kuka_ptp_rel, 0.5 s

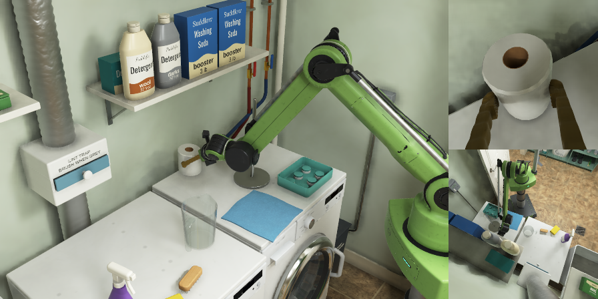R joints 32 52 144 -32 48 44, 780 -583 66, 34 -69 -64, -89 -45 0, 72. Torso joints 331. Camera 787 1057 1076, -7 -86 -50, -100 8 0

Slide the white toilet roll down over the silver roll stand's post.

PTP_REL {A1 -0.21, A2 -3.55, A3 -1.75, A4 0.09, A5 -0.19, A6 -0.23}
GRIP(65.9)
